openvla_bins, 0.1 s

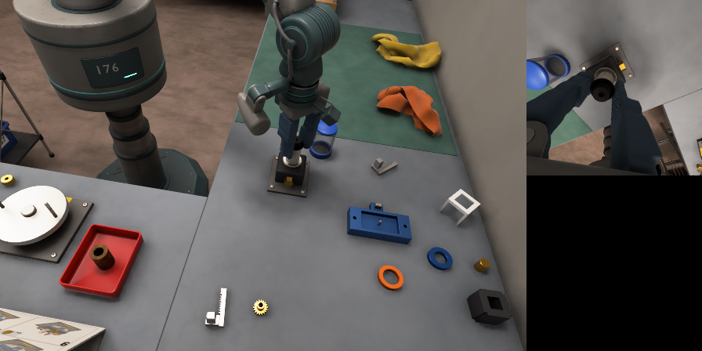R 53 -54 688, -6 64 77, -81 41 -41, 33. Camera 1390, 6 -64 -77

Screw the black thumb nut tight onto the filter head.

128 128 128 128 130 131 73
